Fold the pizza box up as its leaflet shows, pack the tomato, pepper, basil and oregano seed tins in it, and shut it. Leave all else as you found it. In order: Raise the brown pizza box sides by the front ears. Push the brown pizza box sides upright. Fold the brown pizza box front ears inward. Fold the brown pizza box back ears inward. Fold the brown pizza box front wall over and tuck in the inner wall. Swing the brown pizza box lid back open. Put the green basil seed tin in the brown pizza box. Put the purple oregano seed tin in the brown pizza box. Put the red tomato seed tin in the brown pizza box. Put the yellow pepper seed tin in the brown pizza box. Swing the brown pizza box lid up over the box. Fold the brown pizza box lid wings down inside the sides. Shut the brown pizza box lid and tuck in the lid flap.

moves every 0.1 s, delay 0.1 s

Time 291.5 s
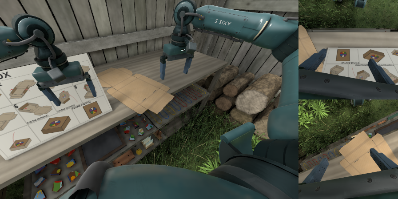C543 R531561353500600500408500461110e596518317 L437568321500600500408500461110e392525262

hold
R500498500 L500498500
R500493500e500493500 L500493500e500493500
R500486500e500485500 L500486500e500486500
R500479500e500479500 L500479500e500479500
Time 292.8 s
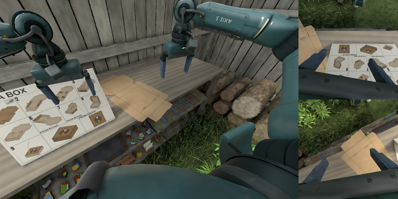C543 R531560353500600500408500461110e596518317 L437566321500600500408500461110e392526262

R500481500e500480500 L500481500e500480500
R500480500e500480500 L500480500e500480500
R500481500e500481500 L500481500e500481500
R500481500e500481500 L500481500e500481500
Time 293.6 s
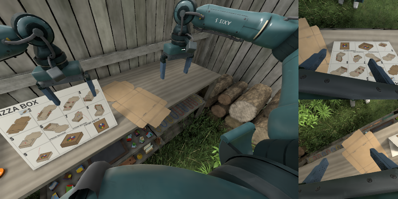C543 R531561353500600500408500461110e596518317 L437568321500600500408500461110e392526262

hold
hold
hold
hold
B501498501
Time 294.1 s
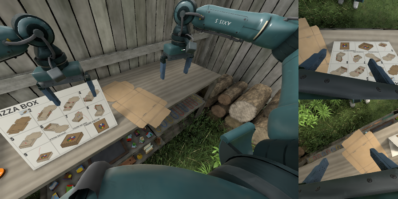C543 R531561353500600500408500461110e596518317 L437568321500600500408500461110e392525262

B502495502
R500500500 B503491503
B504487504
L501500500 B505484505
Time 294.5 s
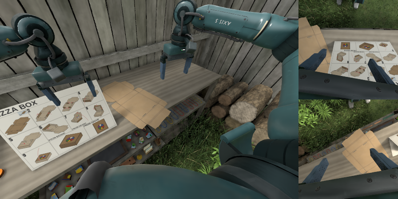C543 R531561353500600500408500461110e596518316 L437568321500600500408500461110e392525262

B506480507
B507478508
B508475508
B508473509
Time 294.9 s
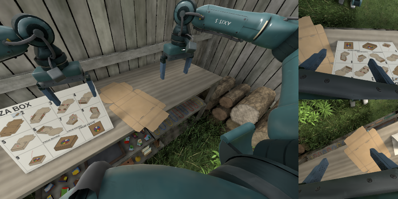C543 R531561353500600500408500461110e595518316 L437568321500600500408500461110e391525262

B509470510
B510468511
B511465512
B512464512
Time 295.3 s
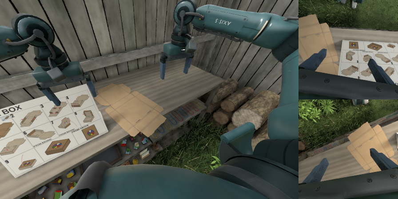C543 R531561353500600500408500461110e595518316 L437568321500600500408500461110e391525262

B512462513
B513461513
B513460514
B513460513
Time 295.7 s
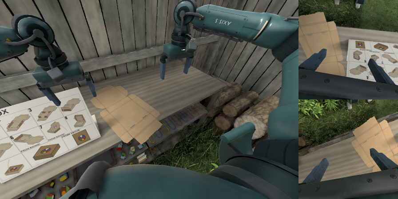C543 R531561353500600500408500461110e595518315 L437568321500600500408500461110e390525261

B513459514
B513460514
B513460514
B512461513
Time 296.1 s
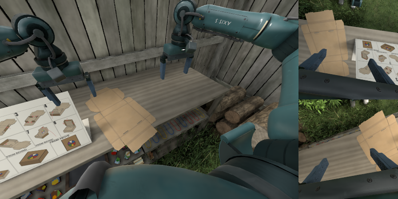C543 R531561353500600500408500461110e595518315 L437568321500600500408500461110e390525261

B512462513
B512462513
B512463512
B511465511
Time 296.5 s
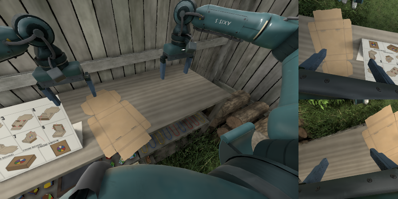C543 R531561353500600500408500461110e595518315 L437568321500600500408500461110e390525261

B510468511
B509471510
B509473509
B508476508
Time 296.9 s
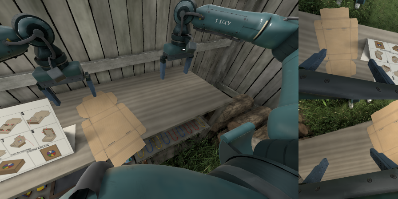C543 R531561353500600500408500461110e595518316 L437568321500600500408500461110e391525262

B507479508
B506482507
B505485505
B503488504
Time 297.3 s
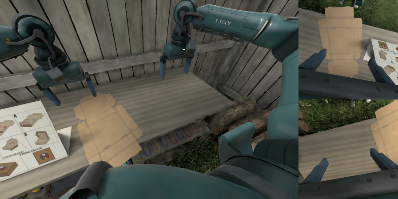C543 R531561353500600500408500461110e595518316 L437568321500600500408500461110e391525262

B502491503
hold
B501498500
hold
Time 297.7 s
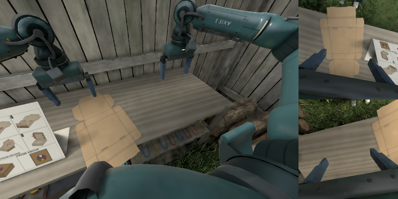C543 R531561353500600500408500461110e596518317 L437568321500600500408500461110e392525262

hold
hold
hold
R489516495503507504460 L505510496503491496460
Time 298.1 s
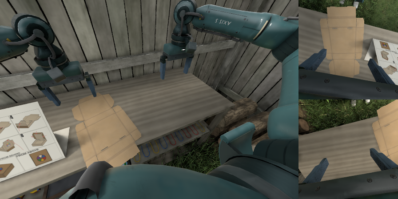C543 R531561353500600500408500461110e596518317 L437568321500600500408500461110e392525262

R478532490505515508460 L511521492505483492460
R473543487506521510460 L513527489506478490460
R472543487505523511460 L513527489506476489460
R473545485504524513466 L514528488505475488465
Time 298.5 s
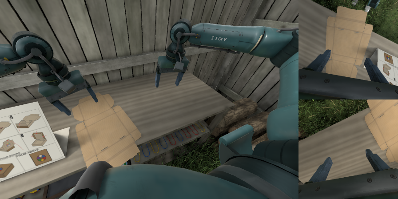C543 R522575349491599508402492482084e597522317 L441576317510599508421513440085e388530258

R473546484503525515500e503515501 L514528487505474487500
R472545482501525517500e503515501 L514528485504474486500
R472543480498525519500 L514529484503473484500
R473540477494526521500 L515529484501472482500
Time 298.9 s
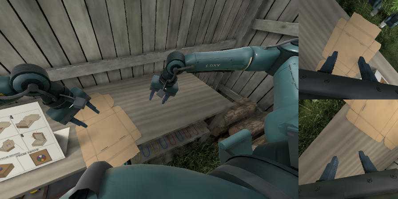C543 R510593342474595517406471517055e598528318 L447588311523595521452530417055e381539249

R476535477492525521500 L514526485500473481500
R478532476489525521500 L513525484499473480500
R480528476486524521500 L510523484499473479500
R483525476483524521500 L508523483497473477500
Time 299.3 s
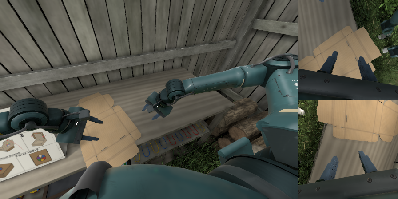C543 R500607332453586518430451553055e598538318 L453599305538587533497536407055e377549238

R486522477481524521500 L506522483496474475500
R490520477479524520500 L505521482495475474500
R493520478477523519500 L503521481494475474500e497512459
R496520479475521518500 L501522479493476473500e499508460
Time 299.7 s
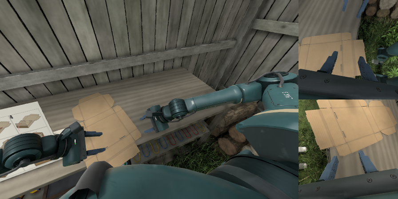C543 R495616323435575514468456584055e601549315 L456608297552573545543523413055e374558222

R499522478473520517500 L501524477493477472500
R503523476471518516500 L501524475493478471500
R506523476470516516500e513524476 L501523475493480470500
R508522476470514517500e513522475 L500524474494480469500
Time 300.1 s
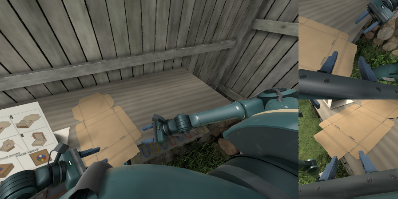C543 R495626313422562507501490600055e606559308 L456617288561555557572490431055e375562205

R510520477470514517500 L498523476495479470500
R511516481471515518500 L495522478497478471500
R511514486472515518500 L490522482497477473500
R511511491474516518500 L486522485498476474500
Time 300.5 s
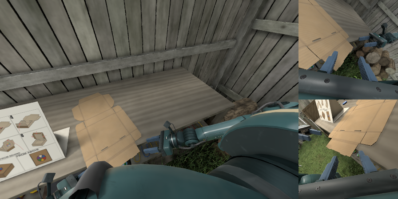C543 R499633305409542503519535592055e610566300 L454627278560532573577453457055e378566194

R511508495475517518500 L484522487498475476500
R512508498476518517500 L483520489498475476500
R512507500477518516500 L483518491498476477500
R512507501477518516500 L484516493499477477500
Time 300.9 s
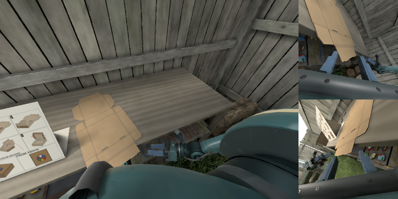C543 R504637303403521515525570566055e610571296 L448636273540517590565426485055e383574189

R511508501477517516500 L486515494499479476500
R511509501479517515500 L488512496501481476500
R511509501480516514500 L489511498502482476500
R511509502480516514500 L490510499503483476500
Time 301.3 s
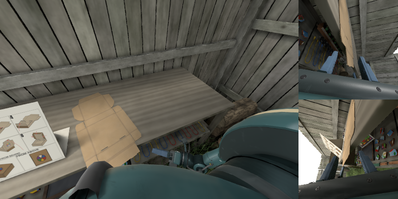C543 R508641304406507535520592534055e609578292 L442642270516508598538408501055e389582187

R510509503481515514500 L491508501503485477500
R504509505483513513500 L493506508504487480500
R498509507485512512500 L494506514504489482500
R496505505491507507500 L497504511503493489500
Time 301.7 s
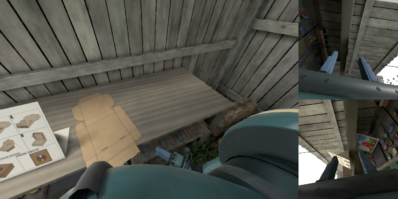C543 R511644305414501552504600505055e606585288 L439645272497501600507400501055e396590187

R498502502497503503500
hold
hold
L499500511500500500460
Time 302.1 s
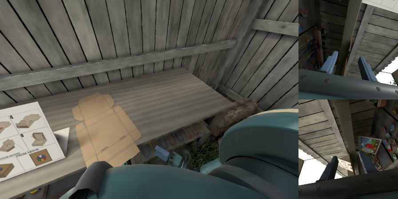C543 R511645306417500556499600500055e604588286 L438646274492500600500400500055e398593188

L498500523500500500460
L497499530500500500460
L497499528500500500460
L499499517
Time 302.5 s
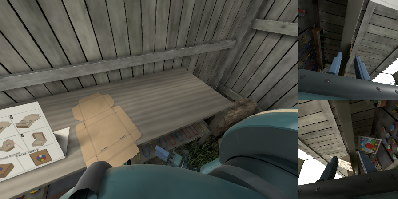C543 R511645306417500556500600500055e604588286 L437645283492499600500400499028e399595192

L500500506
hold
L500500500499501500500
L502501499499502500500
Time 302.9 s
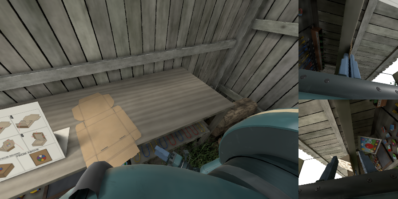C543 R511645306417500556500600500055e604588286 L437645286492499600500400499002e399596194

L504501499499504500500
L507500499500506500500
L509500500500508500500
L511500500500509500500
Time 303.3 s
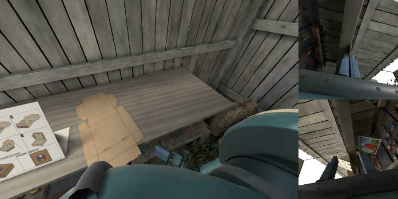C543 R511645306417500556500600500055e604588286 L439645286498500600500400500002e398595194

L511499501500509500500
L510500501500509500500
L509500501500508500500
L507501501500506500500
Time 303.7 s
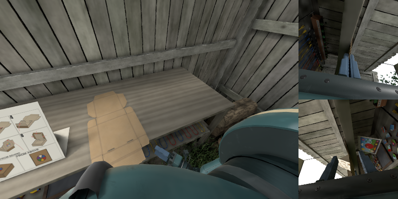C543 R511645306417500556500600500055e604588286 L443645286511500599500400500002e396593196

L506501501500505500500
L504501501
hold
hold
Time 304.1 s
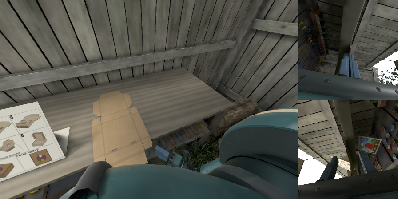C543 R511645306417500556500600500055e604588286 L445645287517499599500400499002e395593197

R490500506500500500460
R480501513500500500460
R474500517500500500460
R477500515500499499460
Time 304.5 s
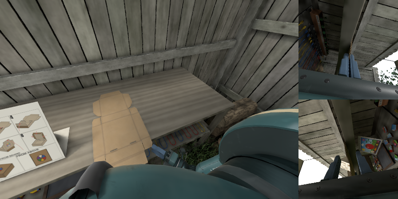C543 R505645310417499556500600500036e602589287 L445645287517499599501400499002e395593197

R486500509
R495500504
hold
R500501500500500499500 L500500500499500501500
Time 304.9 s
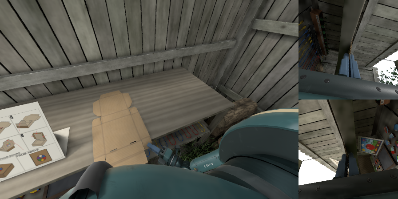C543 R500645313416499555500600501004e599591289 L445645287517499599500400499002e395593197

R500501500503500491500 L501498500496500507500
R499499500506500483500 L501496500492500515500
R499497500509501475500 L501494501489500523500
R499496500512501471500 L502493501488500527500e493490491
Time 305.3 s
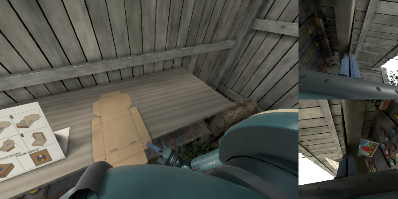C543 R500644313417508555514599507002e601589289 L445644287516509598515401507002e394591195

R498496500513501469500 L503493502488500530500e495493495
R497496500513501469500e503496502 L504493502488501531500e496496502
R497496499514501468500e496500506 L505493502487501532500e498500508
R496496498515500467500e489505509 L506494502486501532500e501505513
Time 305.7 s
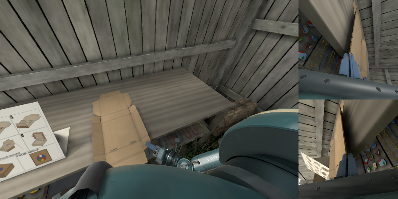C543 R499641312426531560553582523002e605586288 L446641288506531595553418523002e392588193

R495497498515500465500e482511509 L507495503485501534500e506511519
R494497497515500464500e474517508 L508496503484502535500
R494499497515500465500e469521506 L508497503484502534500
R494500497514500467500e466522504 L508498503486502531500
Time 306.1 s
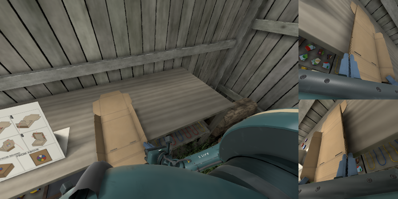C543 R496638311446549568584542536002e598590292 L449639288486549586583459537002e394593200

R495501498512500471500e466521502 L508499503487502528500
R495502498510500475500e469517501 L506500503489501524500
R497502499508499482500 L504500502492501517500
R499502499 L502500501496501508500
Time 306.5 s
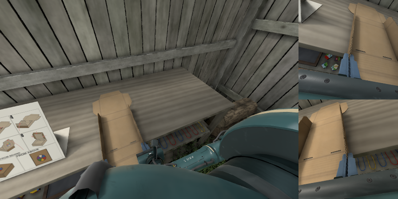C543 R494638310467554577592502539002e584598293 L452638289467554577592499540002e403601210

R500502500501499497500
hold
L500500501499500500500
R501502500500500499500
hold
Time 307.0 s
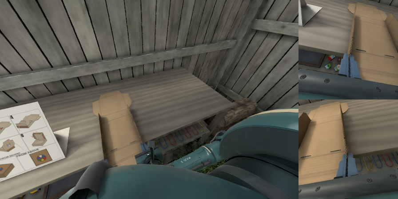C543 R494638310468554578592497539002e582599293 L452638290465554577592503540002e405602212

R503502501496500506540 L498500499501501493540
R508503503488500518540 L493500497504501479540
R511503505482499524540 L490501496505501470540
R510502505479497523537 L490502496502502469536
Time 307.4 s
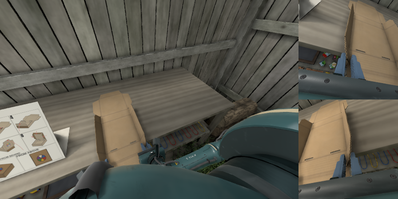C543 R496639311459557571591517539018e587596293 L450638289477557579591484539019e401599208

R508501505480496517500 L491502497498504474500
R506502505481494509500 L492501499494506479500
R502501508481492502500 L492500506489508484500
R498500516481491496500 L490499516484510489500
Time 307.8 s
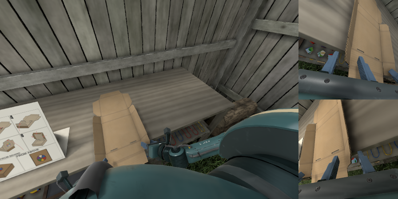C543 R499639313443565550582545535050e601584296 L447639288503565576582454535050e388587201

R494499522481490493500 L488499524482511492500
R492499523481490492500e485468537 L487498526482510492500
R491498522482490492500e480467536 L488498525482510492500e486470540
R489496518483491492500 L493496523482509493500e491473541
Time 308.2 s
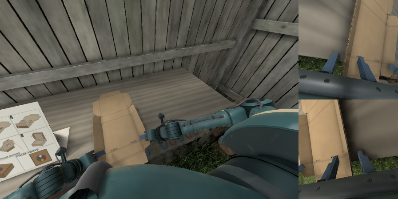C543 R496638321444580523581547535050e599571308 L442638298522579557581453535050e380575213

R485492509484492492500 L503491519483508495500e497480540
R481489499487493492500 L514489513485507496500
R479488493491494493500 L520488510489506498500
R478490491494496494500 L522491510492504500500
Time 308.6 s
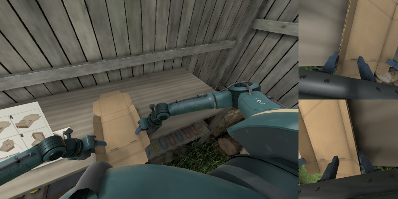C543 R489635324453588501582544535051e588562320 L444635305532588535582456536051e379567229

R479495491 L521495509
R481500492 L518499508
R483504492 L517503507
R484506493 L516506506
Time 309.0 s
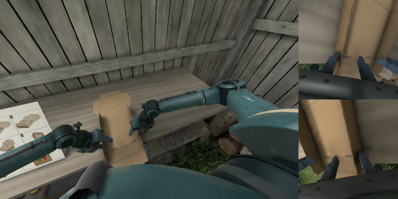C543 R482633322457590496584541536051e579562324 L451633309532590529584459536051e382567239

R487507494 L513508505
R491506496 L508508503
R495504498 L504506501
hold
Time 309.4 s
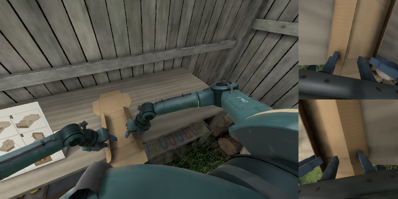C543 R478635320457590496584541536051e574564325 L455634311532590529584458535050e385569242

R498502499
R499501499 L499502499
R503499501500500500500 L496500497499500500500
R508496503500500498500 L491498495498500501500
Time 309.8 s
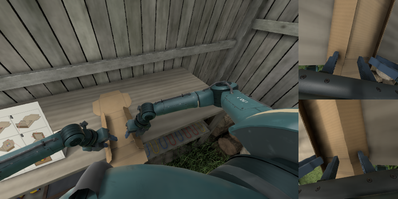C543 R478635320457590496584541536051e574565325 L455634310533590529584458535050e385570242

R515496506499499496500 L486497493496501502500
R522500508498499494500 L479500490494501503500
R530507510497498491500 L472507485492502504500
R531510506495497489500 L474511482489503504500
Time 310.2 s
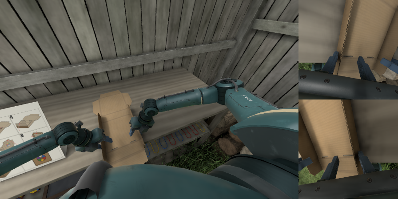C543 R485634322464593494586536537050e577562325 L448634307529593522586464537050e383567241

R522508497493497489500 L486508482487503503500
R514505488491496489500e491496504 L500504482485504501500
R512503479488496489500e488496505 L508503477484504499500
R513502471486496489500e490500503 L511503470482504498500
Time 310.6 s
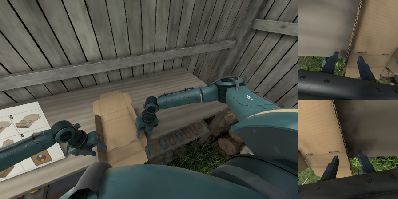C543 R494637320480596482589526538050e577560325 L444637299527596502589474538050e382565241

R516501464484496489500 L515502463481505496500
R515500466485496490500 L515501466483504495500
R509500480491497494500 L509501480490502497500
L502500494496501499500
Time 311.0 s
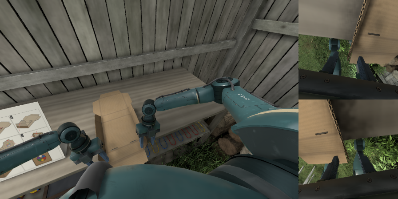C543 R500638307495592462590521538050e574561326 L449638286532592478590478539050e384567243

hold
hold
R498498504500500500460 L501500501500499500460
R497495508500499500460 L501500502500499500460
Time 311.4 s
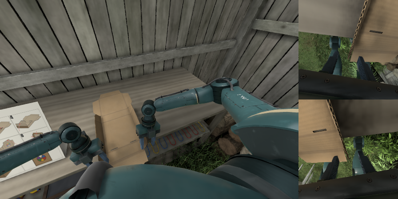C543 R500638307496592461590521539049e573561326 L449637285532592476590479538050e384567243

R497496507500499500460 L501500502500499500460
R499499503500500500465 L501499501500499501463
R499500500501502498500 L502499501499498502500
R497499499501505496500 L503499502498496503500
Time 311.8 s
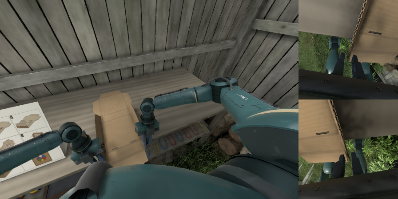C543 R499636309496592461590520539013e573561327 L450637286532592476589480540015e385567244

R493497497501511494500 L506498504496489505500e504497510
R489497496501518492500 L510497506495482506500
R485498496501526491500 L513497509493474507500
R480499497501534490500e486499503 L515498512493467507500
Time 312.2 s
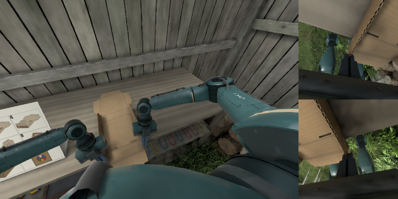C543 R495635307497593462597512522002e569561327 L453636288530592477582487556003e386566247

R478500499501539491500 L515500514494462506500
R479501502501540494500 L513502516496460505500
R480501505501542496500 L510502518497457503500
R481501508501545498500 L506501519498455501500
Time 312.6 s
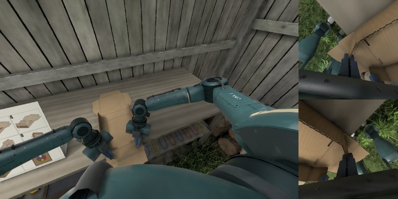C543 R486635307487593466595502469002e565562328 L460636294533593487542498591002e389569250

R482501513501549499500 L501501521498452501500e497504492
R484501517500552499500 L497501522498449501500e498504493
R488501521500555498500 L492502523499446501500
R492501524501557498500 L487502522499443501500
